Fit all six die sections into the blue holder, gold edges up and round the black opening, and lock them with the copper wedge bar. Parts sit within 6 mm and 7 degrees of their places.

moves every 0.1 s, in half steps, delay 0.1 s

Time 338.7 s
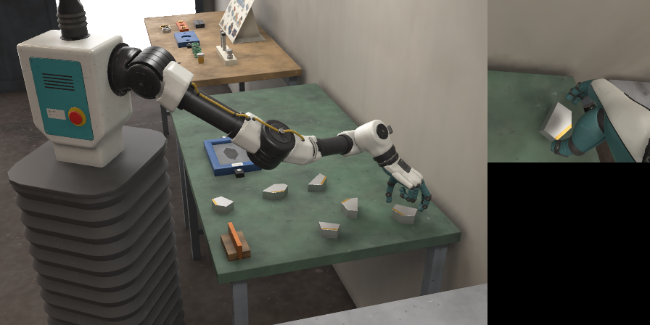C529 R609724577500600500590500456074t515502624i524591625m506591625r490540566l479539560e513662553

hold
R498504500
R500514500
R498520502
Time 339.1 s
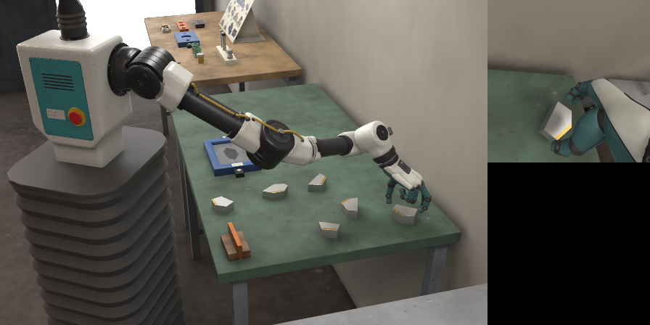C529 R609726577500600500590500456074t515502624i524591625m506591625r490540566l479539560e512663556

R496520501
R496516499
R496510501
hold
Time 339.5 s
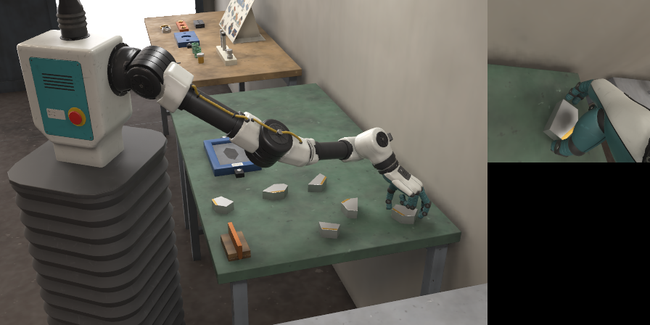C529 R610730577500600500590500456074t515502624i524591625m506591625r490540566l479539560e512665559

hold
hold
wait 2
R494494497
hold
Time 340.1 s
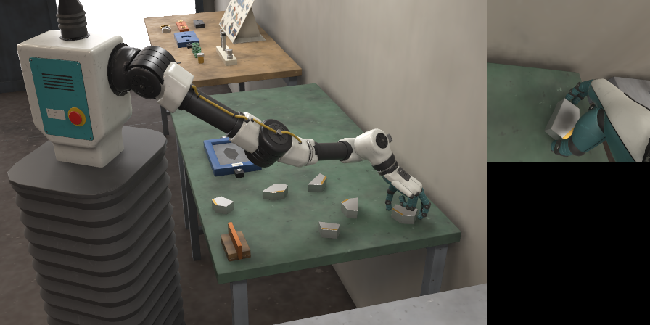C529 R610731578500600500590500456074t515502624i524591625m506591625r490540566l479539560e511665560

hold
hold
Rt500506500i500495500m500495500
hold
Rt500505500i500495500m500495500
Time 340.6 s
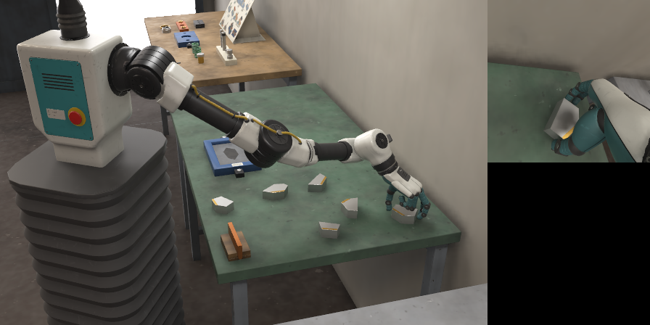C529 R609731577500600500590500456068t515505624i524588625m506589625r490540566l479539560e511665560

Rt500505500i500495500m500495500
Rt499500500i500495500m500495500
Rt500499500i500499500m500495500
Rt500510500i500496500m500496499l500500499
R494494501t501522498i499491499m500493498r500500498l500500497
R494488501t502530496i499487499m500488498r500500497
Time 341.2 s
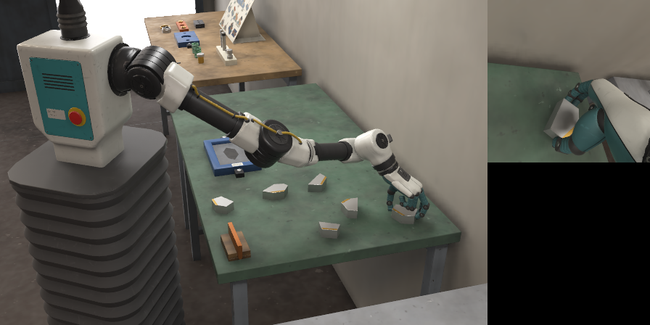C529 R609731577500600500590500456060t515508624i524584625m506583625r490540565l479539559e512665560

R496482499t502528496i499487499m500488498r500500497l501500497
R496468499t502528495i499484498m500485497r500500497
R496456499r500500497l501501498
R496452499i499484499r500500497l500500498
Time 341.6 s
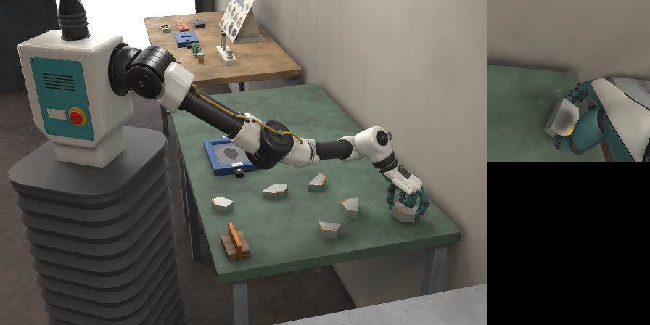C529 R609728578500600500590500456058t516510625i524584625m506584625r490540561l479539555e512665557

R494452497
R494456497r500501497l500500498
R496464499
hold
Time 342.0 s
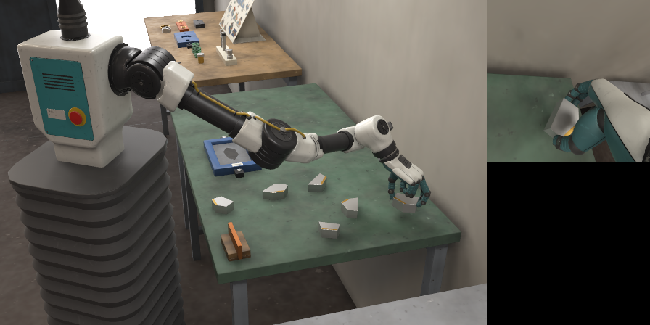C529 R609720577500600500590500456058t516510624i524584626m507583625r491540558l479540553e514660550

R496488499i498485498r499501499l500501499
hold
R496490499
Rr500502499l500501499
B501506494
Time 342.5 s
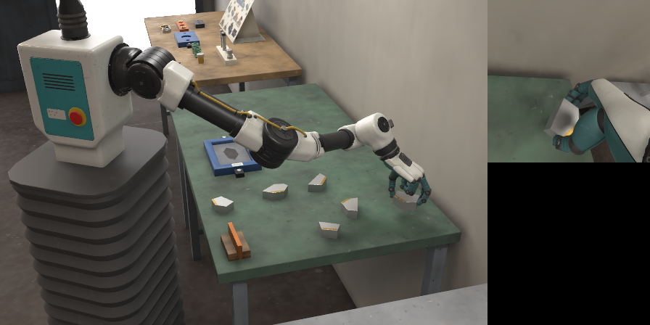C529 R609719577500600500590500456058t515510624i524583625m507583625r490541557l478541552e514660550

B504516483
B507528471
B511538460
B513548450
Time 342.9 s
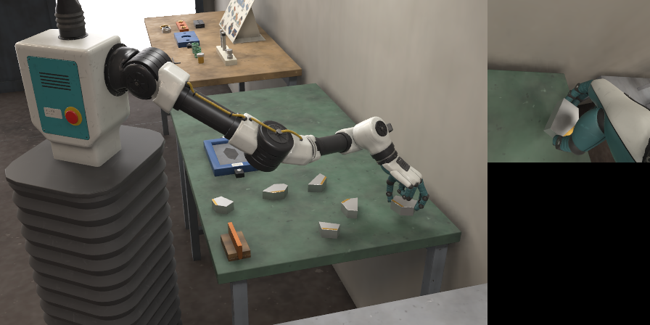C529 R605720571499600500588501452058t516510624i524583625m507583625r490543556l478542551e507659548

R490486501 B516555443
B517559438
B519562433
B519564432
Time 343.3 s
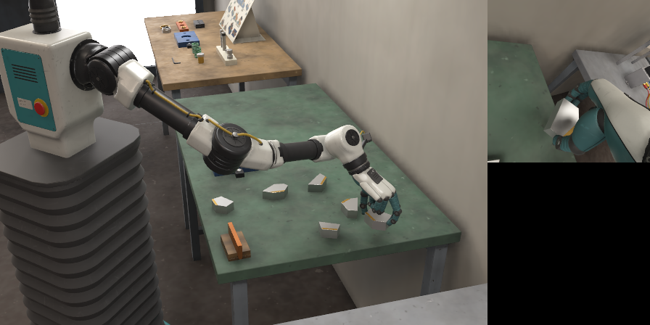C529 R581718552500600500579500438058t516510624i524583625m506583625r490543556l478542551e483659544

B519562434
B517558438
R500494502 B515553444
R502496500 B513546452
